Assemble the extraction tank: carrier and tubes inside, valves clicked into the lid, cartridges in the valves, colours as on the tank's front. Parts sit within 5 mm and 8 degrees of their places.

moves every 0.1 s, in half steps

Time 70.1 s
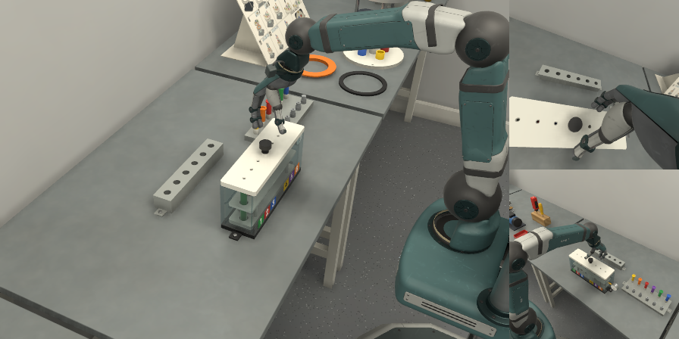C539 R515686525506594465442532575077t515501624i524591625m507593625e606609479

R529520596509512505500i500488500m500488500
R533524604510510507500i500488500m500488500
R534524609512510505500t500502498i500489500m500488500
R536524610512510505500t500509499i500488500m500488500
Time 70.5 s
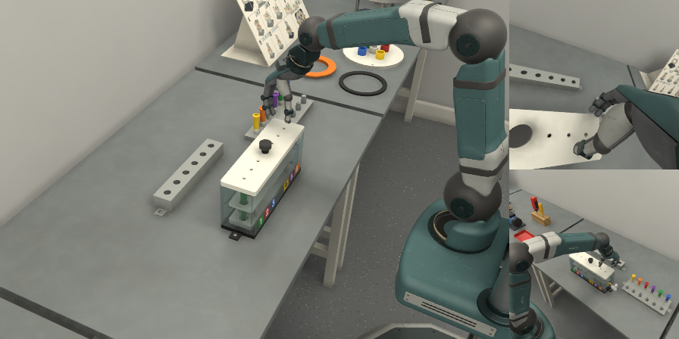C539 R521691546500596472448524582057t515506624i524577626m507578625e605610484

R534524611513510504500t500511500i500488500m500488500
R534524611513508504500t500512500i500494500m500495500
R536522613514508505500t500512500i500496500m500495500
R536524610516508503500t500511500m500497500
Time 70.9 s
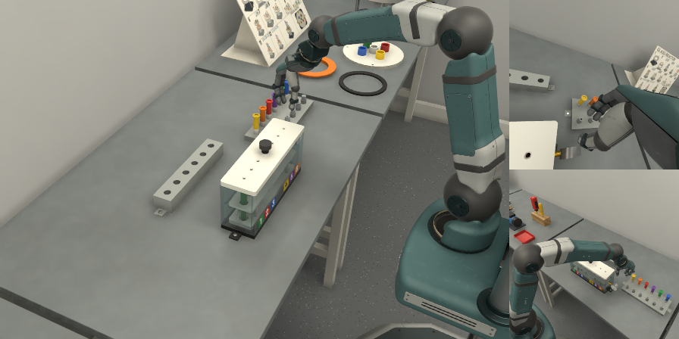C539 R528696569496598481452515587034t515520624i524568626m507569625e602612491

R536524610514506502500t499500500i500497500m500498500
R536524610513506501500t500503499i500496499m500496499
R534524609514504499500t500501500i500499500m500499500
R534524609516504501500t500507499i500498499m500497499
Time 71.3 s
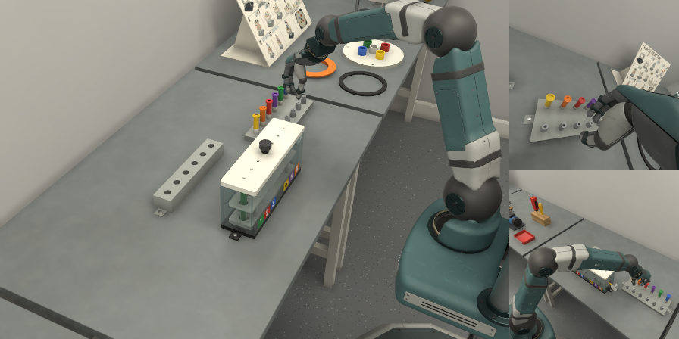C539 R534701592495599490456507589027t515523624i524565625m507566625e599616502

R533528610516504501500t500504500i500502500m500501500
R533532607514504499500t500502500i500500499m500499500
R531540603515502498500t500504499i500498499m500498499
R528552598515500498500t500501500i500500501m500499500
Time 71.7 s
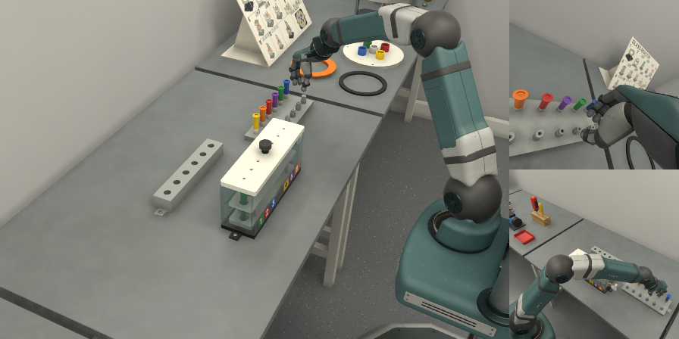C539 R541709614496600500458498591021t515528624i524564624m506564624e597623515

R526562588513502498500t500500501i500502501m500502501
R521568564510502498500
R513568539
R507554519506500500500
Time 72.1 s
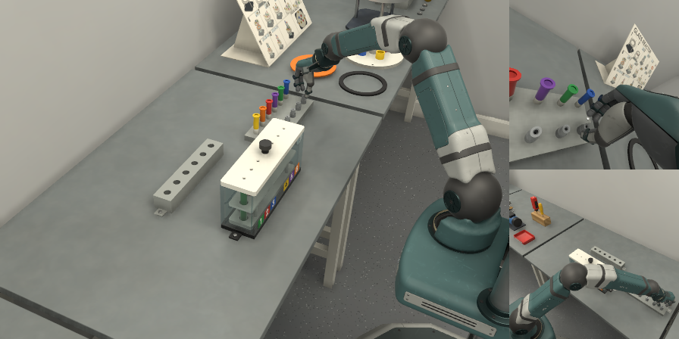C539 R544722626497600505458494591025t515527625i524567625m507567626e595632526

R503538508
R501518501
hold
hold
Rt500503500i500499500m500498500
